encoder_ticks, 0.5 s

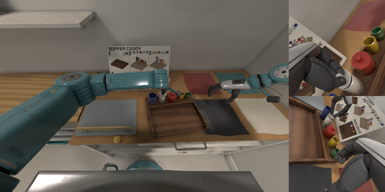R joints 77 81 -80 96 115 -54 -52, 455 -398 944, 0 0 -100, 57 82 0, 68, tips 15 5 124, 21 88 125, 4 88 125. L joints 81 1 -89 84 37 -71 70, 517 -115 921, 4 -5 -100, -94 34 -6, 5, tips 14 -34 124, 21 -53 125, 3 -56 125. Torso joints 309. Base. Head 0 52. Camera 143 0 1357, 62 0 -79, 0 -100 0
2928,2973,1134,3141,3352,1429,1459,68,15,5,124,21,88,125,4,88,125,2968,2060,1032,3005,2467,1246,2850,5,14,-34,124,21,-53,125,3,-56,125,309,0,0,2048,2049,2639

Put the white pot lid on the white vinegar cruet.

2928,2973,1134,3141,3352,1429,1459,69,16,4,124,21,88,125,4,89,125,2959,2058,1029,2996,2462,1253,2849,0,18,-52,117,20,-40,120,4,-50,122,309,0,0,2048,2048,2640
